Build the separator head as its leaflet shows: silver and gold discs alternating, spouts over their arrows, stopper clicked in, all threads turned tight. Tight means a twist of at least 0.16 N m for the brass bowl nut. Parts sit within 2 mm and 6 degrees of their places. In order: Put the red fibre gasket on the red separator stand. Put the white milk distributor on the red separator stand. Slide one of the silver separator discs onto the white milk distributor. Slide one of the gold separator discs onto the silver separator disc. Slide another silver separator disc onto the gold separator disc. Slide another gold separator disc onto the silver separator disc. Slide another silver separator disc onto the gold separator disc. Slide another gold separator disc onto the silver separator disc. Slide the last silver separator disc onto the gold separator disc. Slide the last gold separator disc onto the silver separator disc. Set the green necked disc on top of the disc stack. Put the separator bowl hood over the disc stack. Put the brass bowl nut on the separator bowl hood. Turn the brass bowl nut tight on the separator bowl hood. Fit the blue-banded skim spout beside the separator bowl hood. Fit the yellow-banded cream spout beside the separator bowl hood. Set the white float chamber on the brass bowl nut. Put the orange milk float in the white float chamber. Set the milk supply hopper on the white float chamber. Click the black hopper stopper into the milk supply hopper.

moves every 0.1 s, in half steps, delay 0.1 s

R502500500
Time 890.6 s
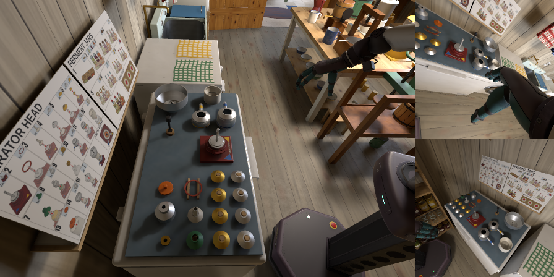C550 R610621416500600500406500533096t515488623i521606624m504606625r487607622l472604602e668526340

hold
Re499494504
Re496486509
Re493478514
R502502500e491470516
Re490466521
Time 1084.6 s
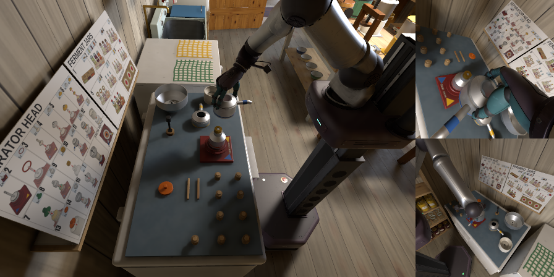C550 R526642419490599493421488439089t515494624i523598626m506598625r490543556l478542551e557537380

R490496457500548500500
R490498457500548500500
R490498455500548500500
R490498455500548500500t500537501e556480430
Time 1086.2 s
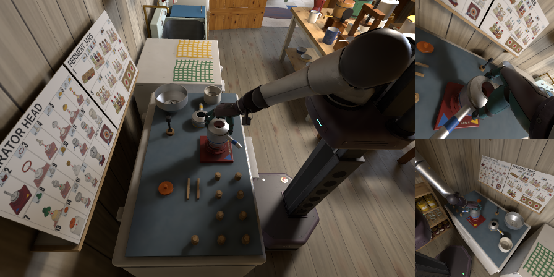C550 R519659398488599504406488532089t515493624i523598626m506597626r490543556l478542551e578546337

R503514503e494518493
Re500506498
hold
hold
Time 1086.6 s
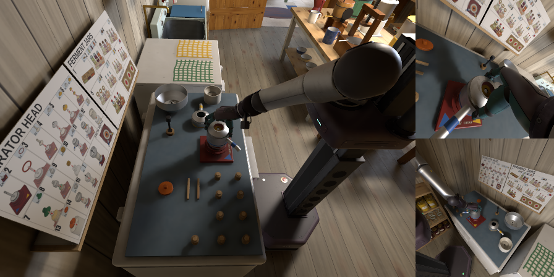C550 R519663398488599504407487533089t515493624i523598626m506597626r490543556l478542551e576551335

hold
Rt500537501m501482500
hold
hold
hold
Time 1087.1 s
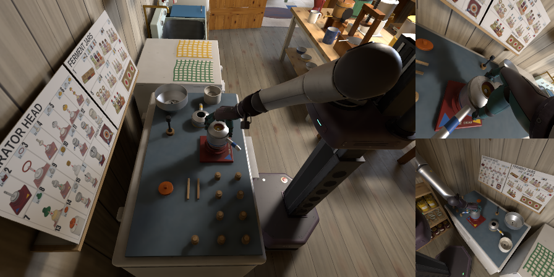C550 R520662398488599504407487533089t514493624i523598626m506597626r490543556l478542551e576551335

hold
R503498503
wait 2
R501512504498500500500
R499526504497502503500t502536501i498477502m501481499
R499542504
R500548502
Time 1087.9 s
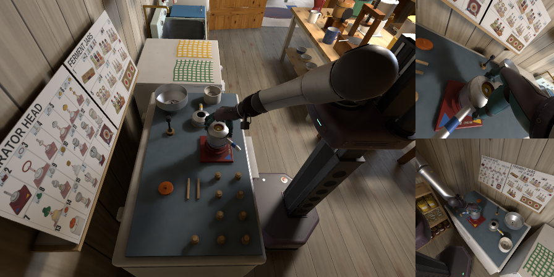C550 R519664398488599504407487534089t514493624i523598626m506597626r490543556l478542551e575553335

R502542502
R504530501e493540487
R502516502
hold
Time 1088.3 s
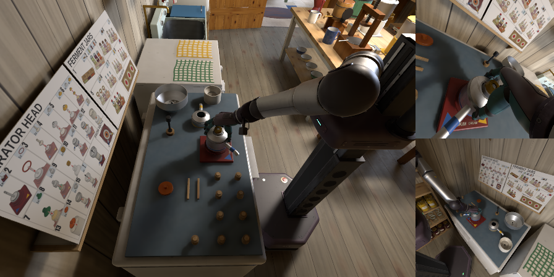C550 R519671398487599503407487534089t514493624i523598626m506597626r490543556l478542551e572561333

hold
hold
R503500503
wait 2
Rt502527502i498483502m501486500
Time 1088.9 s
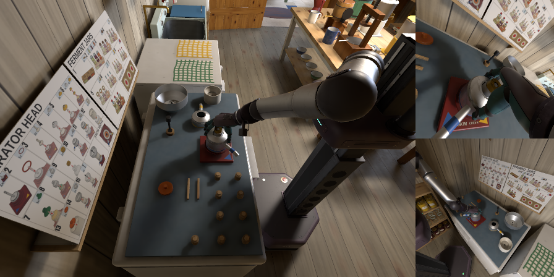C550 R519672398487599503407486534089t514493624i523598626m506597626r490543556l478542551e572563333

R502498502t501509502i499494501m500495500
R502496502t500499500i500501500m500501500
Rt499497500i500503500m500503500
R502494502t499497499i500504499m500505500
R500492502t500496499i500505499m500507500r500498503l500498503
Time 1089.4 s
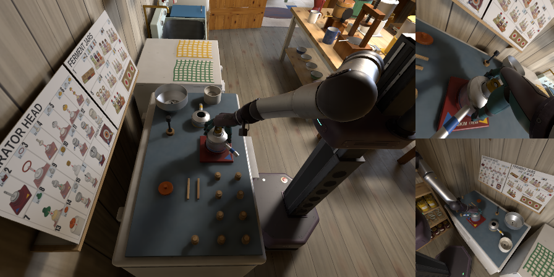C550 R519672398487599503407486534094t514490623i523600626m506599626r490543556l478542551e572562333

R500480502t501497500r500499503
R500464502t501499500m500503499r500498506l501498506
R502436502500496500500m500501499r500499503l501500504
R501418504500490500500i500503499l501500502
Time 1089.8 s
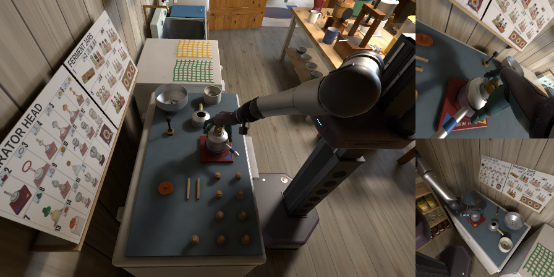C550 R519669398487599503407487534096t515487623i523603625m506606626r490542560l478540554e573559333

R496414517500474500500r500500502l500500502e502412555
R487426534500454500500e472430576
R480452556500436500500r500500502e432464599
R476474567500426498500r500500502l500500501e408496613
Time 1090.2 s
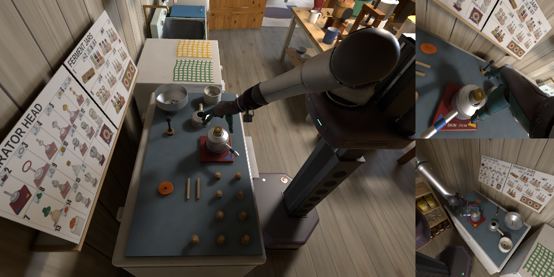C550 R518656400486599502403486522096t515487623i523606624m506606625r490541563l478540558e573545341

R475488573498420498500r500500502l500500501e397522619
R476494575498416498500e402538620
R477498573498416500500r500499501e411546618
R479502572498416500500r500499501l501499501e421554616
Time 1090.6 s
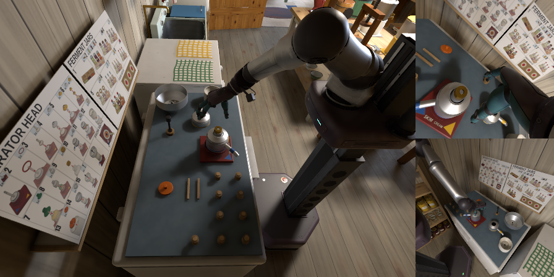C550 R513653411488599496403487479096t515487623i523606624m506606625r490541565l478540559e558546359

R479504570498416500500e432560609
R480508568500414498500
R480510566500414498500
R479514564500416500500
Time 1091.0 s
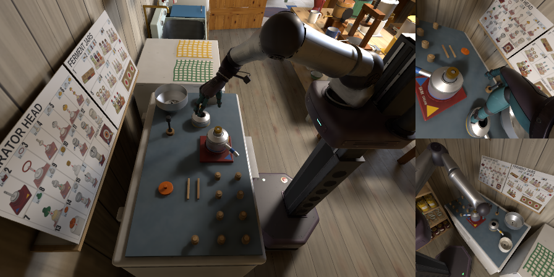C550 R509654422491599491424487436096t515487623i523606624m506606625r490540566l479539560e547555377

R479518562498416500500
R478526560498416500500
R480534558500416500500
R479542554500418500500e488574595
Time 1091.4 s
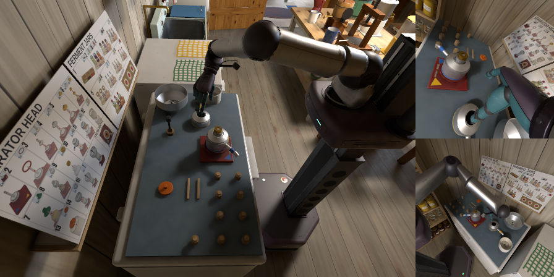C550 R506657432497599488463488408096t515487623i523606624m506606625r490540566l479539560e541567394

R482552549500418502500
R485562542500418502500
R488570531500422502500
R492574520500432502500
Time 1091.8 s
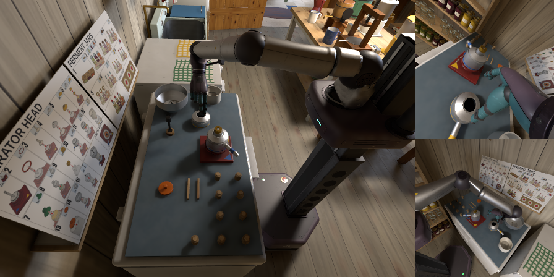C550 R502665441502599488510488401096t515487623i523606624m506606625r490540566l479539560e539580408

R496564511500452502500
R499552504500472500500
R500532502
hold
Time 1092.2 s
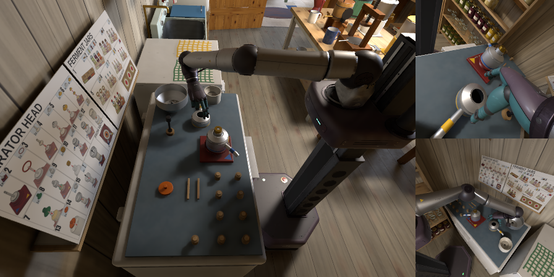C550 R501676443506599489541488409096t515487623i523606624m506606625r490540566l479539560e540593416

R502504500500498502500
hold
hold
hold
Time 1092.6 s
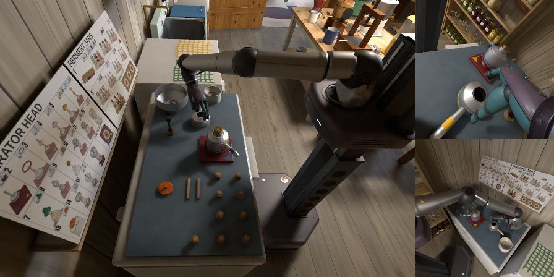C550 R501678443506599489543488410096t515487623i523606624m506606625r490540566l479539560e541595417

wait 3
R503498497
hold
hold
R502498498
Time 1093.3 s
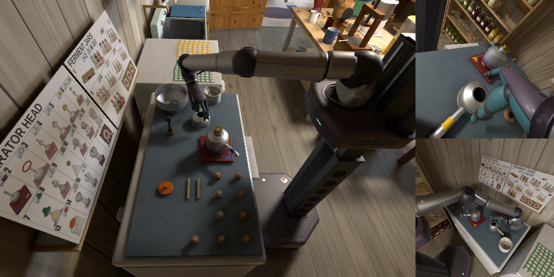C550 R501678443506599490543488410096t515487623i523606624m506606625r490540566l479539560e541595416

hold
hold
R502512498
R502528498
R502544498
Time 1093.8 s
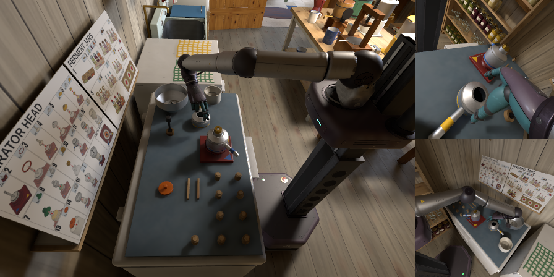C550 R501679443506599490543488410096t515487623i523606624m506606625r490540566l479539560e541595416

R502550498
R502546500
R502534500
R502520500
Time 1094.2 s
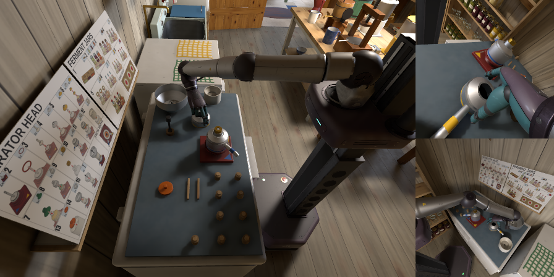C550 R501687443506599490543488410096t515487623i523606624m506606625r490540566l479539560e542601419

hold
R504502499
hold
hold
hold
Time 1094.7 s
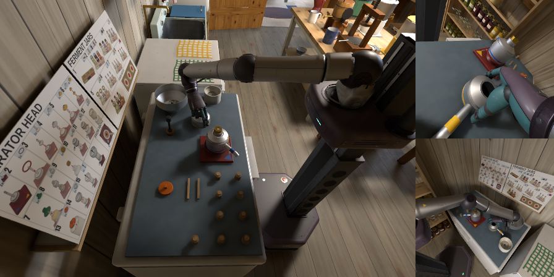C550 R501689443506599490543488410096t515487623i523606624m506606625r490540566l479539560e543603420

Rt500512502i500488501m500488500
hold
Rt501500500m500489500
Rt502513504i500498501m500500501r500500499l500500499
